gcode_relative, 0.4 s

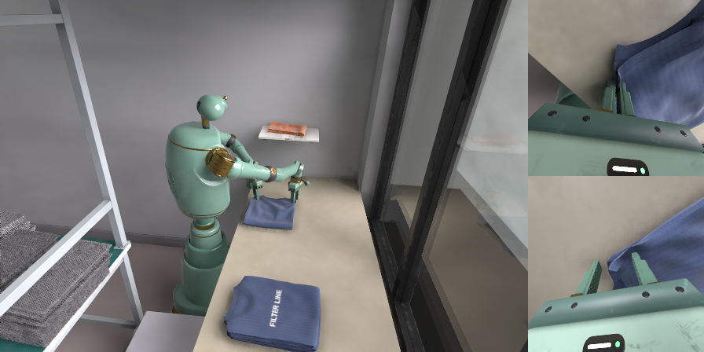R 565 -77 823, -7 -11 -99, -81 -58 13, 54. L 359 46 819, 7 -22 -97, 26 -94 23, 5. Base. Camera -317 -1516 1877, 37 80 -47, 91 -42 1

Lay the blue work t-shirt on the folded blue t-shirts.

T1 G91 G1 X0.1 Y0.2 Z-4.8
T2 G91 G1 X0.0 Y0.0 Z0.0 A0.0 B0.0 C0.0 S4.2
